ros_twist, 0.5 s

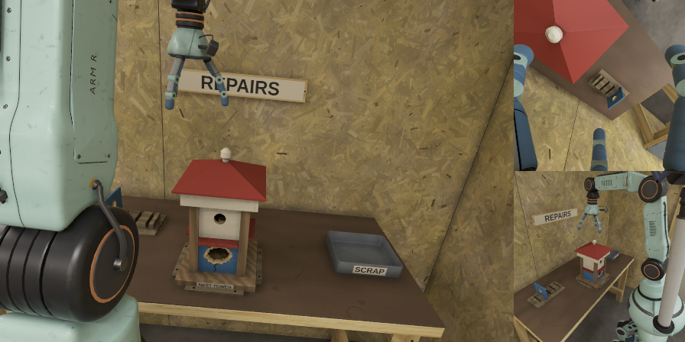R 398 -134 494, 0 0 -100, 0 100 0, 142, tips 0 -82 147, 71 41 147, -71 41 147. Base. Camera -328 -135 610, 90 -22 -37, -20 -98 9

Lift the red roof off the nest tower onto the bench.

twist: {linear: {x: 0.000, y: 0.000, z: 0.000}, angular: {x: 0.00, y: 0.00, z: 0.00}}
gripper: {position: 0.142}
thumb: {thumb_x: 0.000, thumb_y: 0.000, thumb_z: 0.000}
index: {index_x: 0.000, index_y: 0.000, index_z: 0.000}
middle: {middle_x: 0.000, middle_y: 0.000, middle_z: 0.000}
cmd_vel: {linear: {x: 0.093, y: 0.013}, angular: {z: -0.405}}
